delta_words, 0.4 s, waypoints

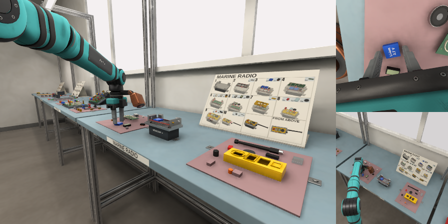R -265 193 797, 0 100 0, 34 0 94, 45. Camera 216, 0 18 98, 100 1 0

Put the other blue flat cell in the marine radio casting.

R down 4 tipaway 0
